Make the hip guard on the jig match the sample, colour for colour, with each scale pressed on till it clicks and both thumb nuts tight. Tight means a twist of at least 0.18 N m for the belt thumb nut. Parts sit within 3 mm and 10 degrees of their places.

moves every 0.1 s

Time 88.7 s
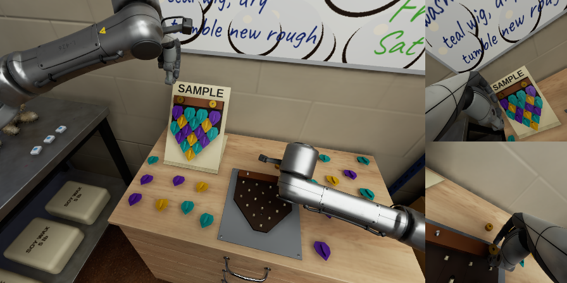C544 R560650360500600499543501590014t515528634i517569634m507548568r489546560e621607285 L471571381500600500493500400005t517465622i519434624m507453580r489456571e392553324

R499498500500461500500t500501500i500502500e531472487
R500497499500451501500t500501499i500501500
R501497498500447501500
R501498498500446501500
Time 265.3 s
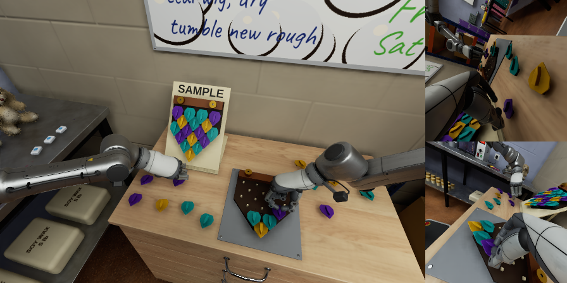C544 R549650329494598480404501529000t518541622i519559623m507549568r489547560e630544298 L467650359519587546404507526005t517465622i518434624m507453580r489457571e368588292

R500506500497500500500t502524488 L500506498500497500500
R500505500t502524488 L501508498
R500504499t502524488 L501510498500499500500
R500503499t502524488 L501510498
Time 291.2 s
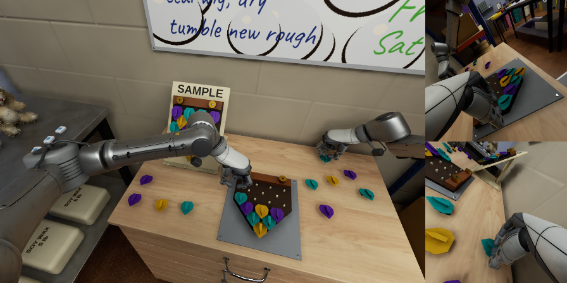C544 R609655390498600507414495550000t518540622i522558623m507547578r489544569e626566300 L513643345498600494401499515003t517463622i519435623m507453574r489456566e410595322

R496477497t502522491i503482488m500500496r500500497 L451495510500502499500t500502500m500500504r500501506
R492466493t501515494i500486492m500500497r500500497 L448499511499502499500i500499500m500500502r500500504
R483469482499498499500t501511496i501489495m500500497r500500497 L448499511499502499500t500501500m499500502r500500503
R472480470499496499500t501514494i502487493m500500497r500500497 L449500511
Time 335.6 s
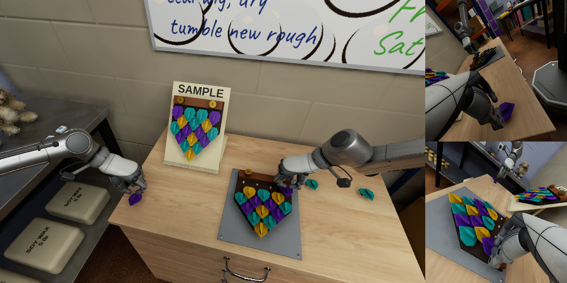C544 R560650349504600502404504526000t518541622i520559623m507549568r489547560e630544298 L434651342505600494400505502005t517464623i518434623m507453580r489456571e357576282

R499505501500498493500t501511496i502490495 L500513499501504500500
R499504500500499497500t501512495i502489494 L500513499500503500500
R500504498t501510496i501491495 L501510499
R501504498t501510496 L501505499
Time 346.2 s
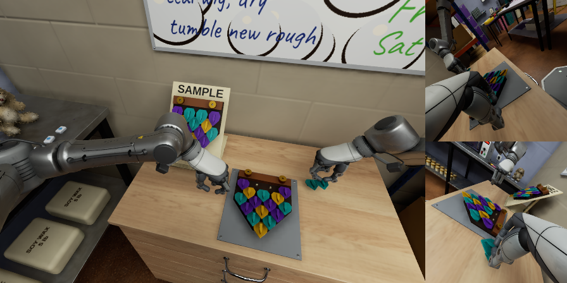C544 R584643352497600494403498523000t518540622i519558623m507549567r489546560e638543287 L498638337500600500402500522005t517464622i518433624m507453580r489456571e392588316

R448498500500502500500t503524488
R448499501499502500500t502524488
R448499501500503500500t502523488i504478485
R451500501500503499500t502523488
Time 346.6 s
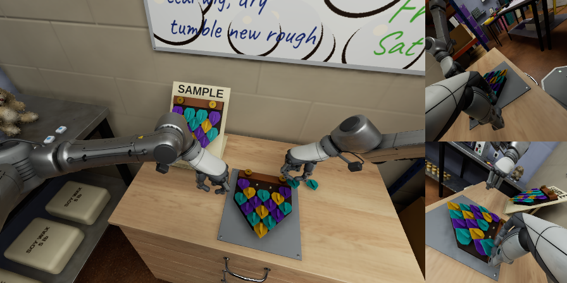C544 R561643352497600493404499526000t518540622i520558623m507549567r489547560e631542296 L498638337500600500402500522005t517464622i518433624m507453580r489456571e392588315

R456502501500502499500t502523489
R466507500500501500500t502523489
R479514499t502523489
R490515499500501501500t502523489i504479486
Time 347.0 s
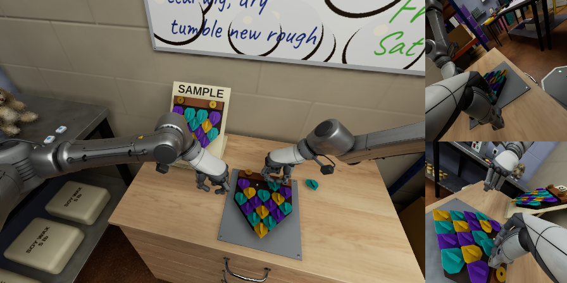C544 R548647352498600492404500528000t518540622i520558623m507549567r489547560e624544304 L498638337500600500402500522005t517464622i518433624m507453580r489456571e392588316

R497510499t501518492i503484490
R500505499t501512495i502489494m500500499r499500499
Rt501511496i502490495
Rt501511496
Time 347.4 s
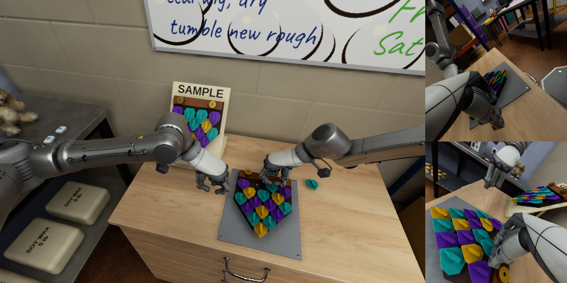C544 R548650352497600492404500528000t518540622i521559623m507549567r488547559e623547305 L498638337500600500402500522005t517464622i518433624m507453580r489456571e392588316

Rt501511496m500500501r500500501
Rt501511496
Rt501511496
Rt501511496
Rt501511496
Rt501511496
Rt501511496
Rt501511496
Rt501511496
R500499498t501511496
Rt501511495
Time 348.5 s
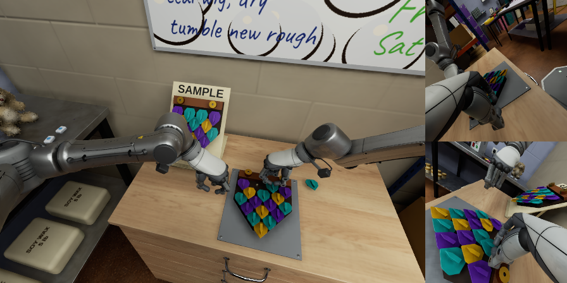C544 R548650352497600492404500528000t518540622i521559624m507549568r489547560e623547305 L498638337500600500402500522005t517464622i518433624m507453580r489456571e392588315

hold
hold
R500501499503505500500
R500504498505509501500
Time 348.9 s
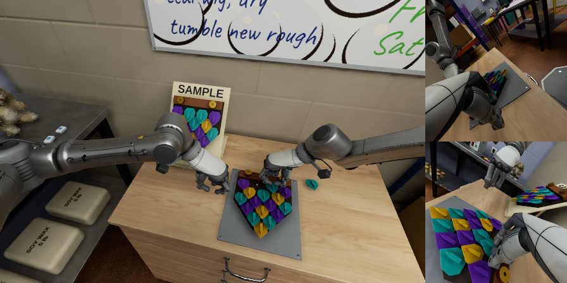C544 R548650352497600494405499531000t518540622i521559624m507549568r489547560e624547304 L498638337500600500402500522005t517464622i518433624m507453580r489456571e392588315

R501504498503507502500
R500504499t501512495i501489494
R499504499t501511496i501490495
R499503499t501511496
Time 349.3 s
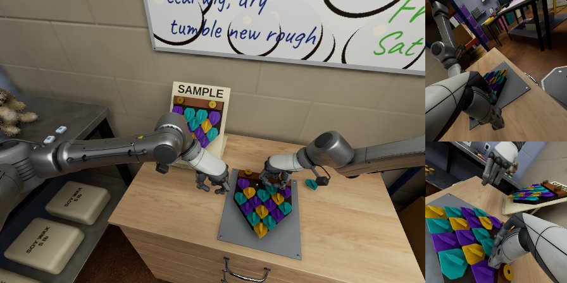C544 R548652352495600496407497537000t518540622i520559623m507549568r489547560e626550302 L498638337500600500402500522005t517464622i518433624m507453580r489456571e392588316

R499501499501500500500t501511496
hold
R500499499
hold
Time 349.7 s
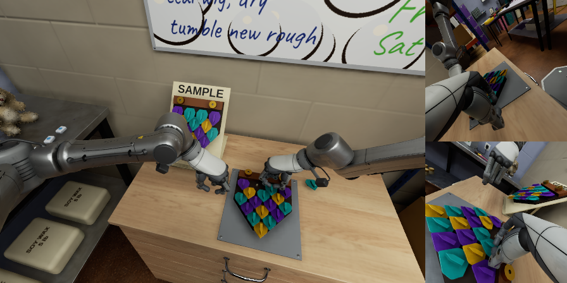C544 R548653352495600497407496537000t518540622i521559624m507549568r489547560e626550302 L498638337500600500402500522005t517464622i518433624m507453580r489456571e392588316

hold
R500501500
R500503500
R500504500
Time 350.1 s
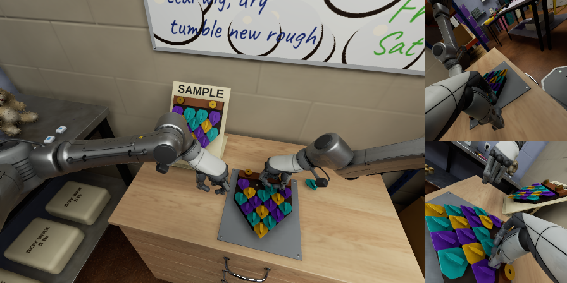C544 R548653352495600497407496537000t518540622i521559624m507549568r489547560e626551302 L498638337500600500402500522005t517464622i518433624m507453580r489456571e392588316

R500505500t502512495i501489494
R500507500t502514494i501487493
R501508500t502517493i501485492
R501508500t503520492i503484491
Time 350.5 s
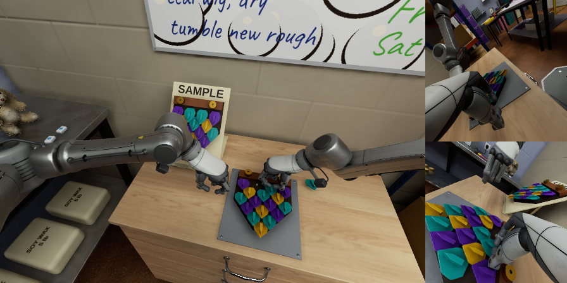C544 R548654353495600497407496537000t518539621i520558622m507549568r489547560e626552303 L498638337500600500402500522005t517464622i518433624m507453580r489456571e392589316

Rt502522491i503481488
Rt503524490i503479487
Rt503524490
Rt502519493i503484491
R502505500t501506498i501494497
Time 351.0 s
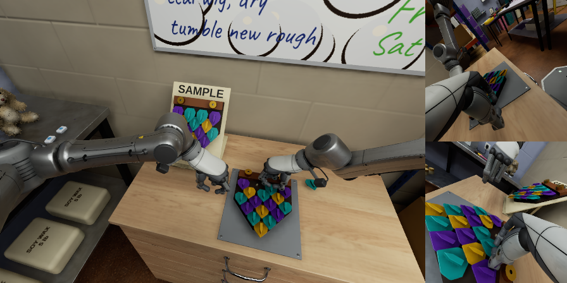C544 R548654353495600497407496537000t518539621i520558622m507549568r489547560e626552303 L498638337500600500402500522005t517464622i518433624m507453580r489456571e392589316

R502502500t500499500i500501500
R502499500
R501496500t500499500i500501500
R501491499t500499500i500501500
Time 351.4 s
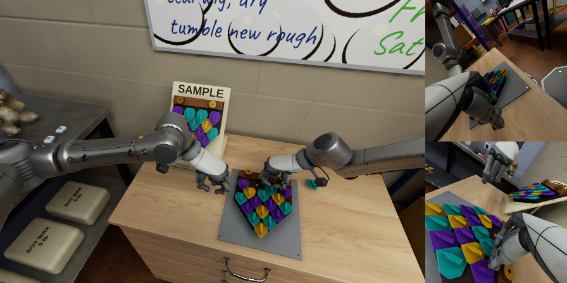C544 R548653353495600497407496537000t518538621i520560622m507549568r489547560e626551302 L498638337500600500402500522005t517464622i518433624m507453580r489456571e392588315

R502485498t500498500i500501500
R508477500500499500500i500503500m500499502r500499502
R517473502500497500500t500498501i499505501m500499506r500497506
R531481505500494500500t500499501m500499506r501497507
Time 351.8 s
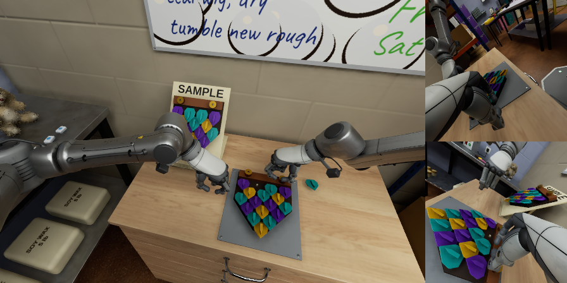C544 R554644354495600498406496534003t517536621i519564623m507548571r489545564e629544300 L498638337500600500402500522005t517464622i518433624m507453580r489456571e392588316

R544492507499493500500i499503501m500500507r501498507
R550498507499492500500m499500506r500499505
R550500507500492500500m499500506r500500504
R547501507500492500500m500500502r500500502e505507494
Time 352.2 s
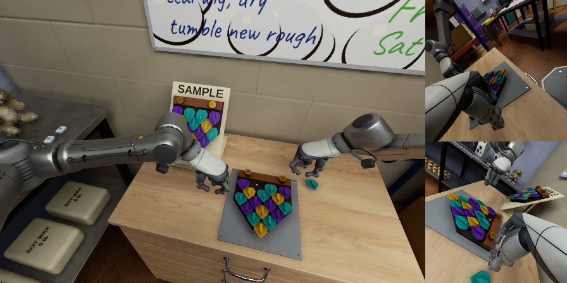C544 R576643357495600497403496522005t517536622i519566624m506547579r489544571e634546293 L498638337500600500402500522005t517464622i518433624m507453580r489456571e392588316

R541503506500493500500m500500502e500509501
R529509504500495500500 L499499499
R516515502
R507515500500499499500
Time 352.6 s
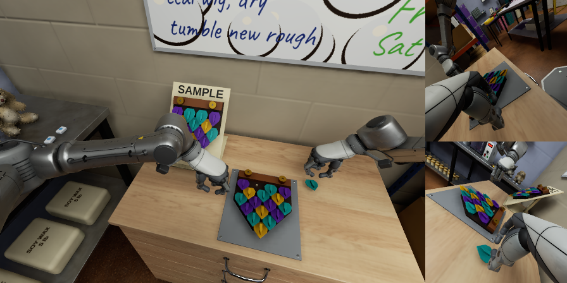C544 R587648359494600496401495516005t517536622i519566624m507547580r489544571e635551292 L498639337500600500402500522005t517464622i518433624m507453580r489456571e392589315

R501509500
hold
hold
R499499499
hold
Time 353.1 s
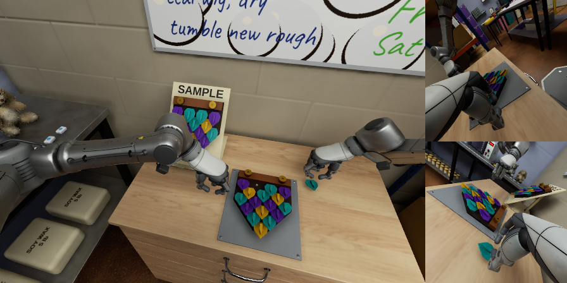C544 R587650360495600496401496516005t517536622i519566624m507547580r489544571e634552293 L498639337500600500402500522005t517464622i518433624m507453580r489456571e392589316

hold
hold
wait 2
R498505499500499500500
R497511499499497500500
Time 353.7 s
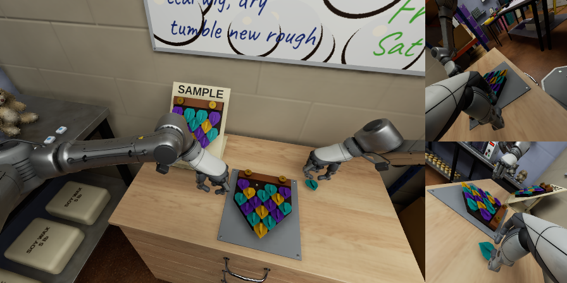C544 R587652360495600496401496515005t517536622i519566624m507547580r489544571e634553293 L498639337500600500402500522005t517464622i518433624m507453580r489456571e392589316

R496513500
R496512499500499500500
R498508499500499500500
R499504499
